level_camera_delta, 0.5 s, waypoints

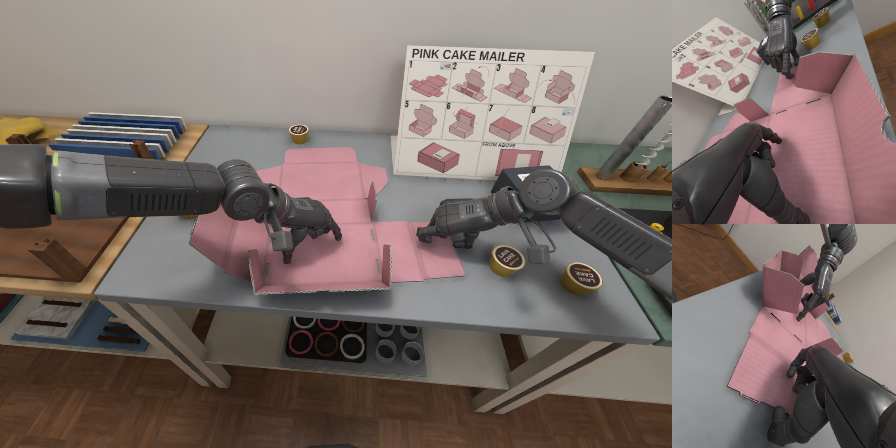R 226 505 398, -6 98 21, -99 -8 13, 27, tips 16 17 107, 16 75 108, 7 43 75, -10 40 66, -21 39 59. L -40 492 380, 1 100 1, -86 2 -51, 74, tips 14 15 121, 15 -103 124, 6 -44 74, -9 -40 66, -21 -39 59. Base. Head -3 39. Camera 1265, 0 74 67, 100 -1 0

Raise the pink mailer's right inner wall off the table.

R494492500500500500498t501502498i499500500m500500500r500500500l500500500 L497520497498500502486t498492501i502512503m500500500r499500501l499500501 B500500501
